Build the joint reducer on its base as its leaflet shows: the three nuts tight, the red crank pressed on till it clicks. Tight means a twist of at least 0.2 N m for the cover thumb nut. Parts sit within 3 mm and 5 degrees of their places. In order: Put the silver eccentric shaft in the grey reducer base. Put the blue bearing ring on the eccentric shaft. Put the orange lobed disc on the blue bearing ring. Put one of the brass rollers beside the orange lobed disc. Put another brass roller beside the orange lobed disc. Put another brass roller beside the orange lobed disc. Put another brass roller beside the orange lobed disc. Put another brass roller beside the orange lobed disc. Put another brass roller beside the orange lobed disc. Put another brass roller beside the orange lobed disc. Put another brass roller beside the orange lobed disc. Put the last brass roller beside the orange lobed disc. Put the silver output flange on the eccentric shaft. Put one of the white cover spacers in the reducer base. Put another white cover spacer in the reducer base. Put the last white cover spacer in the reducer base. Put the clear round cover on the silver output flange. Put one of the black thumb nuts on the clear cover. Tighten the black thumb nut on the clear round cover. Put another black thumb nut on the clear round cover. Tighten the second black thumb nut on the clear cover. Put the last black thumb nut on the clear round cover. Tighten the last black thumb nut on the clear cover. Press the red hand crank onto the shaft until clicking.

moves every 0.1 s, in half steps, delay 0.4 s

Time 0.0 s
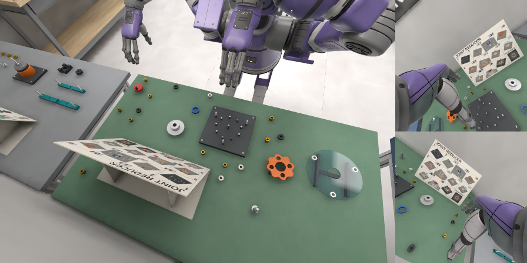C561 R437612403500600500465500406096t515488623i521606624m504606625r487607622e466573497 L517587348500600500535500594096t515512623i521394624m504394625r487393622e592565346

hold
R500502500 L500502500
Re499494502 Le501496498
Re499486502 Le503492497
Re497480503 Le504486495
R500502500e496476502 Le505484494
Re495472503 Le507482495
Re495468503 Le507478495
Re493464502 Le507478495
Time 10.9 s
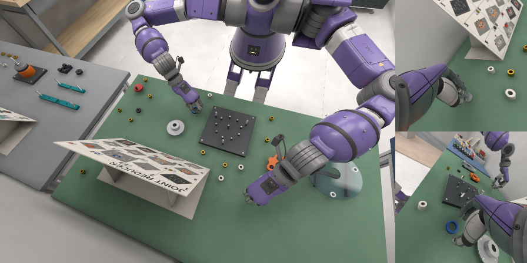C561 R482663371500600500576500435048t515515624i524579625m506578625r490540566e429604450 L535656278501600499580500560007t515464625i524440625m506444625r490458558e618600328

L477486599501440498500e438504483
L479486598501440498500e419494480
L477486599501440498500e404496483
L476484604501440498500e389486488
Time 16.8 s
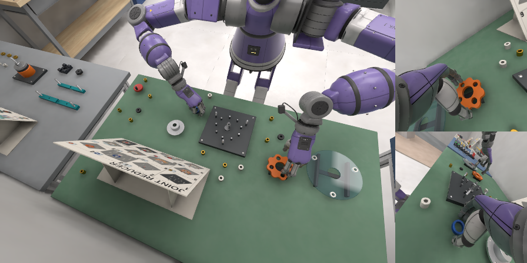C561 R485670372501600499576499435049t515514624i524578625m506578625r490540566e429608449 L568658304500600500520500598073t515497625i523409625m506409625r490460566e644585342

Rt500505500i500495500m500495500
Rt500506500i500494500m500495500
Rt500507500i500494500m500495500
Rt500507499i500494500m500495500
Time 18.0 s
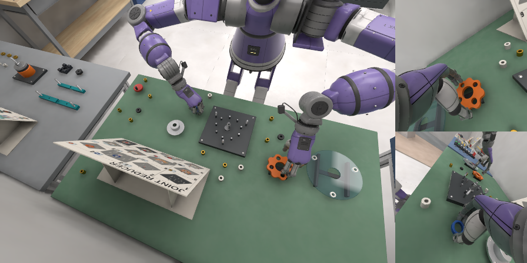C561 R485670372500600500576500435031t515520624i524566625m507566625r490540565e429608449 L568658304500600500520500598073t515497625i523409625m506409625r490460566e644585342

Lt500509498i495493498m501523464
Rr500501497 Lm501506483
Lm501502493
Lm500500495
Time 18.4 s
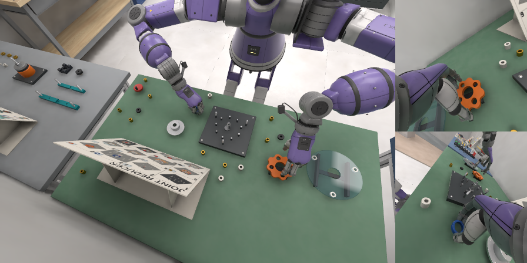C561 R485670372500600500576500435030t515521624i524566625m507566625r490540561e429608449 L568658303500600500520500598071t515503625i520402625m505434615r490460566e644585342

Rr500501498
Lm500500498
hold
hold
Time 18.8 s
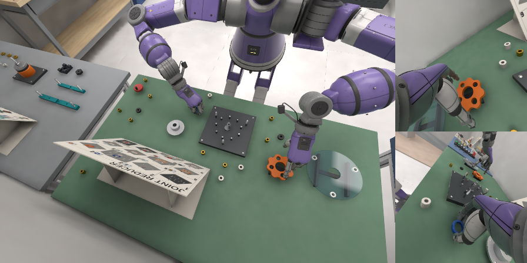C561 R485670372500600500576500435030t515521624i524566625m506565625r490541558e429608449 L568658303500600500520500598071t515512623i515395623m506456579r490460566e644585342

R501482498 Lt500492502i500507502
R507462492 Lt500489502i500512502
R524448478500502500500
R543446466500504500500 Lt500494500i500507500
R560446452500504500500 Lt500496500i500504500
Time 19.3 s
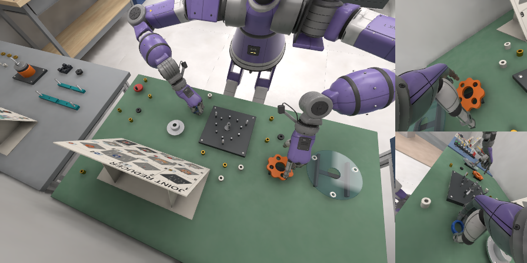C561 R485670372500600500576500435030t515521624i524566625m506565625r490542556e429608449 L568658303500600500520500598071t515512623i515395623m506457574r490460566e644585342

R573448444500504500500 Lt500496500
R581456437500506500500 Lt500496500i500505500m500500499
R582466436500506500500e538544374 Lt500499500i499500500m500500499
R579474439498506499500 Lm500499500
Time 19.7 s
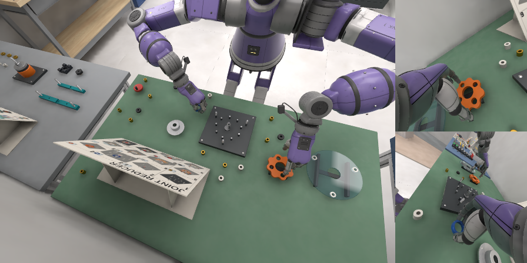C561 R490660368500600500575500434030t515521624i524566625m506566625r490542556e429611444 L568658304500600500520500598054t515501625i515407625m506457574r490460566e644585342

R575482441 Li500498500m500500501
R562494450500504500500
R551506459500504500500
R531522477
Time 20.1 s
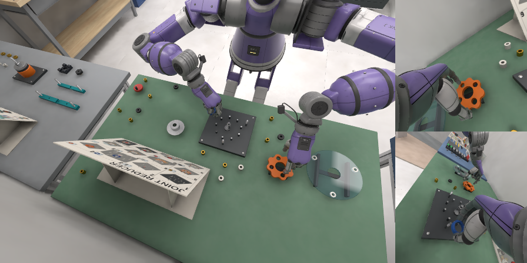C561 R506651355500600500573500431030t515521624i524566625m506566625r490542556e435624419 L568658303500600500520500598048t515497625i515411625m506457574r490460566e644585342

R513532491
R501536498
R499536502
R499536502
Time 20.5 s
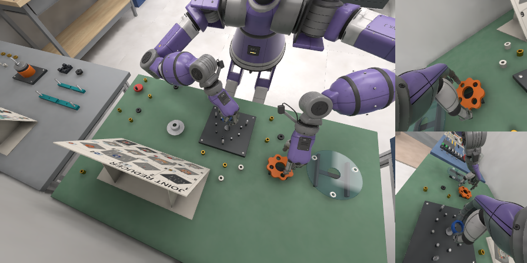C561 R520649344500600501570500429030t515521624i524566625m506566625r490542556e445628401 L568658303500600500520500598050t515498625i515409625m506456575r490460566e644585342

R500532500
R500520500
hold
hold
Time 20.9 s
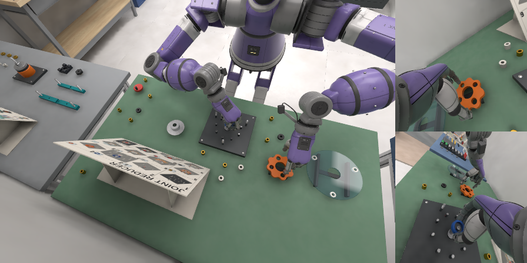C561 R521656343500600500570500429030t515521624i524566625m506566625r490542556e447632402 L568658303500600500520500598050t515498625i515409625m506456575r490460566e644585342

hold
R496504502
R492508503
R495512503
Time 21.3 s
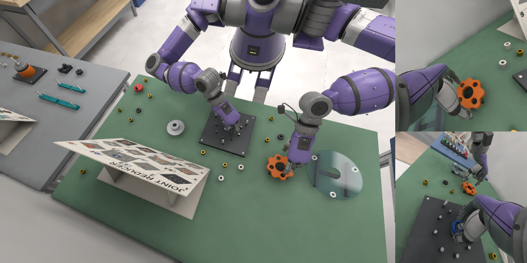C561 R521661343500600500570500429030t515521624i524566625m506566625r490542556e447634404 L568658303500600500520500598050t515498625i515409625m506456575r490460566e644585342

R497516503
R500518500
R500518500
R500512500
Rm500493497r500501499
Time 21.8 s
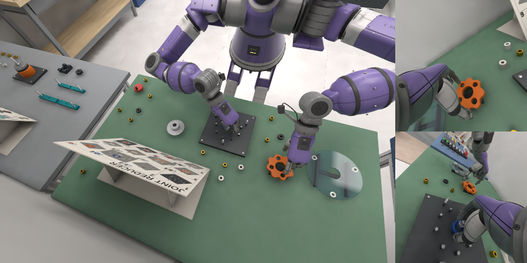C561 R520662344500600500570500429030t515521624i524566625m506566625r490542556e447634405 L568658303500600500520500598050t515498625i515409625m506456575r490460566e644585342

hold
hold
Rt500507499i499497499m500497499
R500502500t500501500i500501500m500500501r500499501 L500502500
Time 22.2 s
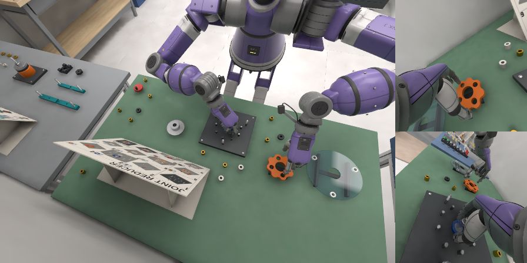C561 R520665344500600500570500429030t515521624i524566625m506566625r490542556e447635406 L568658303500600500520500598050t515498625i515409625m506456575r490460566e644585342

Rt500499500m500501500 L500516500
R500500500t500498500i500501500m500502500 L500532500t500498500i500503500
Rt500498500i500502500m500502500 L500536500t500492500i500509500
R500494500t500497500i500503500m500503500 L500530500t500489500i500511500
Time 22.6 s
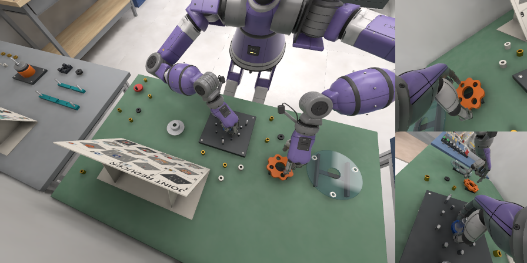C561 R520665344500600500570500429030t515521624i524566625m506565625r490543555e447635406 L568658303500600500520500598050t515498625i515409625m506456575r490460566e644585342

R500480500t500494500i500508500m500510500r500499503 L500518500t500490500i500505500
R494466498t500505500i500497500m500499500r500498510 Lt500499500m500500499
R481458489500502500500t500508500 Lt500495500i500508500m500500498r500500498
R462456477500504500500t500508500i500495500m500495500 Lt500492500i501512500m500500497r500500497
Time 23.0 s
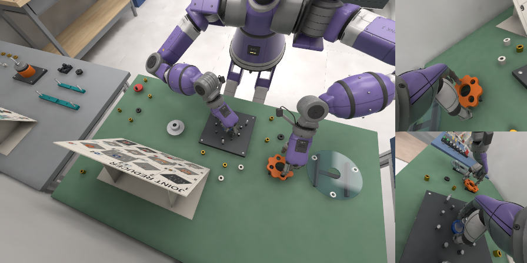C561 R520665344500600500570500429034t515519624i524568625m506568625r490542556e447635406 L568663303500600500520500598046t515495625i515412625m506456575r490460566e643588341

R442460466500504500500t500507500i500498500m500497500 Lt500490500i501513500m500500497
R430466458500506500500t501507499i499497500m500496499r500500499 Lt500488499i501513499m500500497r500500497
R425472456500506500500t500502500i500499500m500499500r501500500 Lt501487499i501514499m500500497
R426476457500506500500t500501500r500500501 Lt501486499i501515499m500500497r500499498
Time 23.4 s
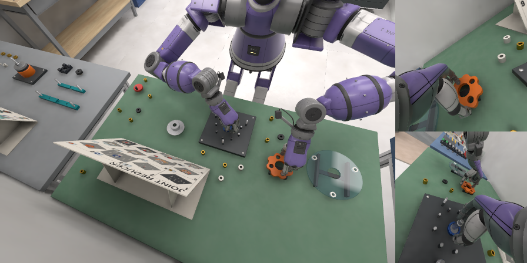C561 R519659343500600500570500428034t515520625i524569625m506570626r490540564e446632405 L568665303500600500520500598041t515491625i515414625m506456574r490460566e643589340

R435482462500506500500t500499500i500501500r500500501 Lt501484499i501516499r500499498
R444484467i500501500
R456488475499504502500 Lt501482498i502518498m500500498
R466490481 Lt501481498i502520498r500500499
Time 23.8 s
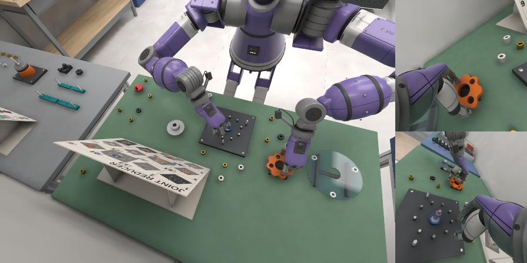C561 R507652336500600500567500426023t515527624i524566625m506566625r490540566e442626405 L568665303500600500520500598040t515491625i515416625m506456570r490460562e643589340

R484496491500502500500
L500502500t501479497i502522497m500499499r500499498
hold
R500500500 Lt501477497i502524497m500499499
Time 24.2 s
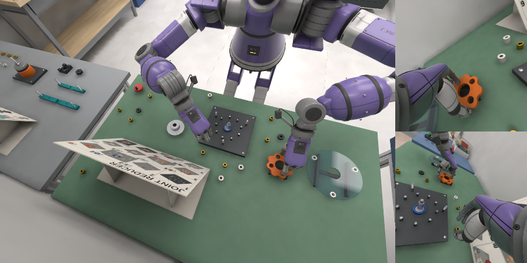C561 R492648327500600500565500424025t515527624i524567625m506567625r490540567e440623405 L568665303500600500520500598039t515491625i515416625m506456568r490459560e643589340

L500498500t501475497i502525496m500500499
L497482503500504500500i502526496m500500498r500500499
L491464508500510500500t502473496i502527495
L475456520499524502500t502472495i502528495
R500500500 L458458533500540503500t502471495i503529495m500500499r500499499e502478504
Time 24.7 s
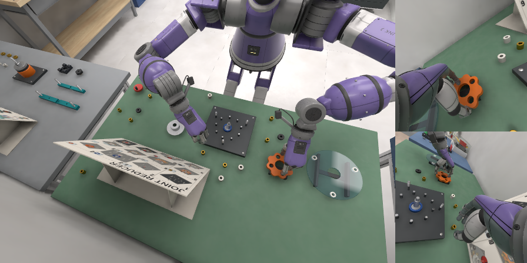C561 R490648326500600500564500423025t515527624i524567625m506567626r490540567e440622405 L568666303500600500520500598039t515490624i515416625m506455566r490458558e643589340

L448468542502550501500e494476498
L442476545502556501500
L441480547503558503500
L440480548502558504500
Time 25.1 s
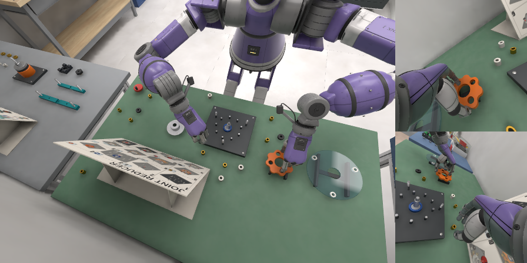C561 R490648326500600500564500423025t515527624i524567625m506567626r490540567e440622405 L566660306500600500529500596039t515490624i514417625m506455564r490458557e644587341

L441482547502556504500
L440484548503558503500e463470481
L441484547503558503500
L440482548502558501500
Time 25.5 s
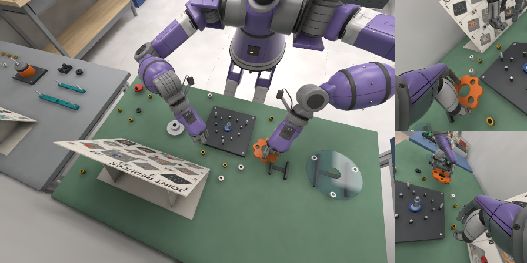C561 R490648326500600500564500423025t515527624i524567625m506567626r490540567e440622405 L554654315499600502564500577039t515490624i515417625m506455563r490457556e642583340

L441482547503556500500
L441484547504558501500
L444490544503554503500
L449496541502550501500
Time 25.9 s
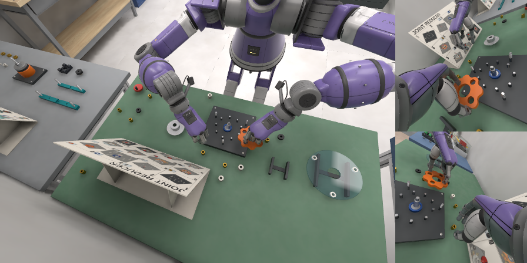C561 R490648326500600500564500423025t515527624i524567625m506567626r490540567e440622405 L543651324498600503587500549039t515490624i515417625m506455563r490457556e635577336

L456506536503542500500
L465516528503532500500e455522482
L480526517502520501500e471520488
L495534506e485516493
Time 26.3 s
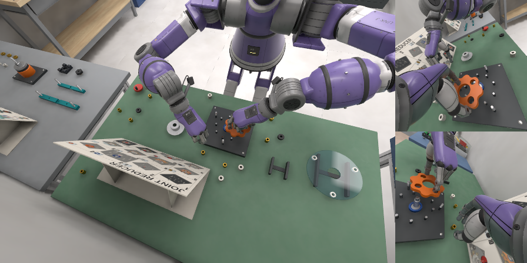C561 R490648326500600500564500423025t515527624i524567625m506567626r490540567e440622405 L529648335500600506600500504039t515490624i515417625m506455563r490457556e623573331

L502536501
L500534500
L500532500
L501530498
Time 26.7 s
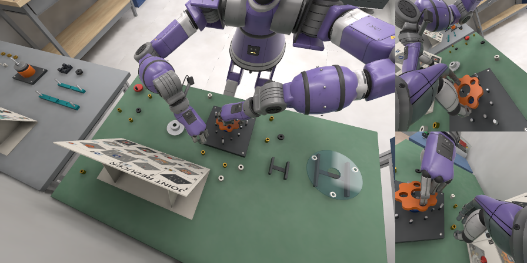C561 R490647326500600500564500423025t515527624i524567625m506567626r490540567e440622405 L521651341502600507598500480039t515490624i515417625m506455563r490457556e613577328

L501518498
L500506500
hold
hold
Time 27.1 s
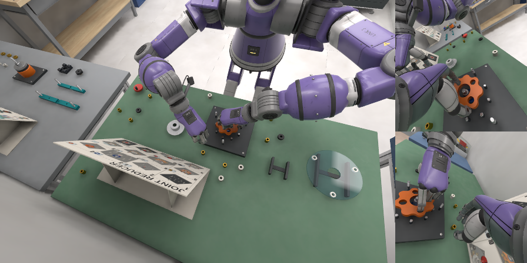C561 R490648326500600500564500423025t515527624i524567625m506567626r490540567e440622405 L521657341501600507598500479039t515490624i515417625m506455563r490457556e611580327

L500504503
L502510504503500500500
L500516503
L500518500
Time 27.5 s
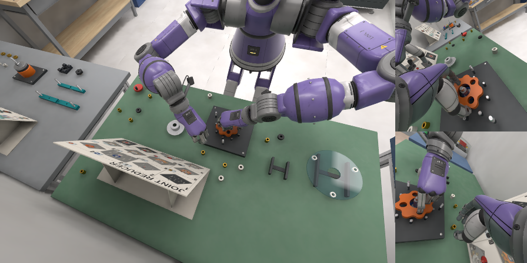C561 R490648326500600500564500423025t515527624i524567625m506567626r490540567e440622405 L521661341501600507598500479039t515490624i515417625m506455563r490457556e611582326

L500520500
L502518501
L503518500
hold
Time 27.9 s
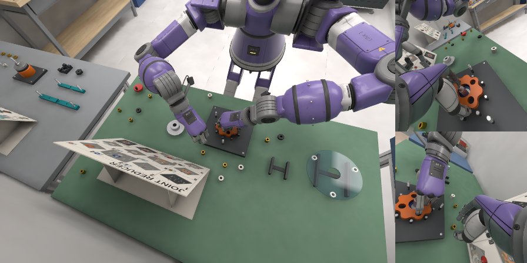C561 R490648326500600500564500423025t515527624i524567625m506567626r490540567e440622405 L521663342501600508598500479039t515490624i515417625m506455563r490457556e611583326

hold
L502512501
hold
hold
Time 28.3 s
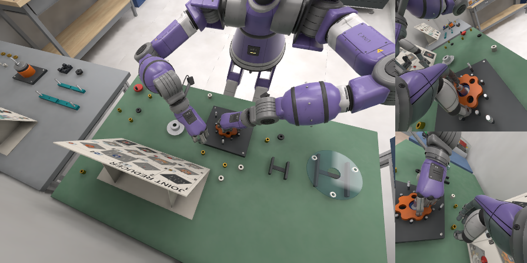C561 R490648326500600500564500423025t515527624i524567625m506567626r490540567e440622405 L521665342501600508598501479039t516490624i515417625m506455563r490457556e610585326

L503506500
L503500500
L500500497e497494500
L500500494
L503500497
L506500500
L506500505
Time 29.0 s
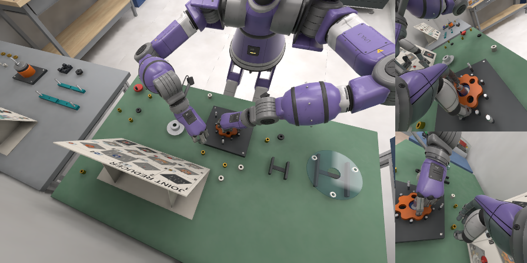C561 R490648326500600500564500423025t515527624i524567625m506567626r490540567e440622405 L521664342501600508598500479039t516490624i515417625m506455563r490457556e610585326

L502500507
L498500506
L495500506
L493498502
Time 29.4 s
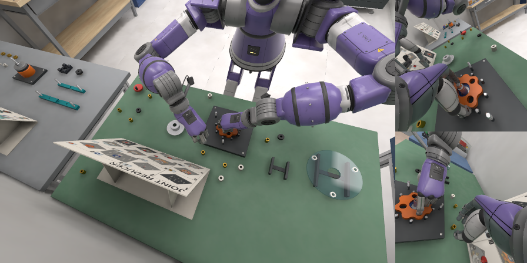C561 R490648326500600500564500423025t515527624i524567625m506567626r490540567e440622405 L522665341501600508598500479039t516490624i515416625m506455563r490457556e611584326

L494500498
L498504496
L503510497
hold
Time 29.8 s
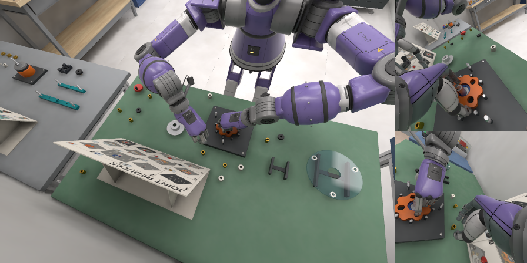C561 R490648326500600500564500423025t515527624i524567625m506567626r490540567e440622405 L521665342501600508598500479039t515490624i515417625m506455563r490457556e610584326

hold
hold
L503502500
R497500503 L503502500500498500500t502478498i502522497
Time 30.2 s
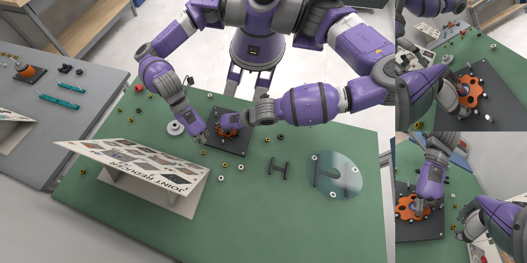C561 R490648326500600500564500423025t515527624i524567625m506567626r490540567e440622405 L521666342501600508598500479039t515490624i515417625m506455563r490457556e610585326

R491500519 Lt501493500i501508500
R483500541 L500498500t500501500i500499500
R472500563 L500488500t500501500
R466500576 L500476497t500501500i500498500
R463500579e467468587 L501462498t500502500i500498500
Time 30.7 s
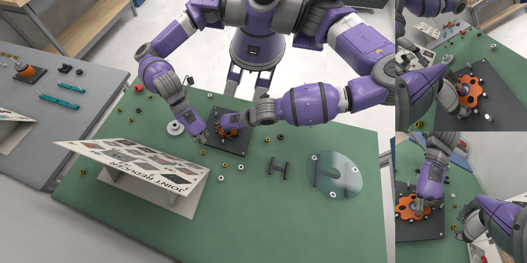C561 R490648326500600500564500423025t515527624i524567625m506567626r490540567e440622406 L521666342501600508598500480039t515490624i515417625m506455563r490457556e610584326

R467500572 L505458497t500503500i500497500m500501503r500501503
R473500559 L516452485m500500506r500501505
R482500542 L532450472500502500500t500501500m500500506r500501505e544484514
R492500522 L552460455497506500500m500500506r500501505e555494519
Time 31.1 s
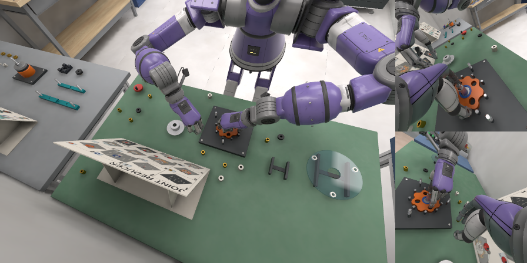C561 R485648338500600499564499423025t515527624i524567625m506567626r490540567e434620418 L522663341501600508598500480042t515492624i515415625m506455563r490457556e611583326

L568474440497506500500t500499500m500501505r500501504e570510523
R500502500 L575488432497506500500m500501504r500502504e564520524
L576494431497506500500e560518525
L576494434497508500500
